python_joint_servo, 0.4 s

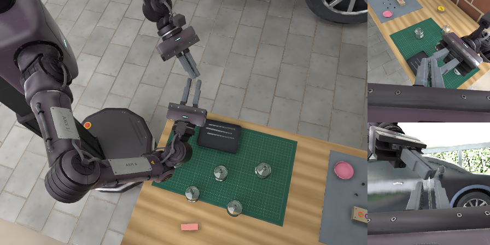R joints 26 98 -80 103 76 42 -77, 437 -373 255, 63 70 32, 74 -67 0, 19. L joints 84 -17 -63 65 -61 -12 -102, 445 -361 285, 10 -78 -61, -99 -12 0, 4. Torso joints 720. Camera 258 -793 971, 12 41 -91, 89 -45 -9
right.servo_j([0.458, 1.719, -1.388, 1.805, 1.323, 0.738, -1.346])
right.gripper.move(0.019)
left.servo_j([1.472, -0.296, -1.096, 1.143, -1.058, -0.202, -1.784])
left.gripper.move(0.004)
torso.move(0.720)

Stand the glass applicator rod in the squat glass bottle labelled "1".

right.servo_j([0.456, 1.724, -1.394, 1.798, 1.337, 0.743, -1.333])
right.gripper.move(0.032)
left.gripper.move(0.000)
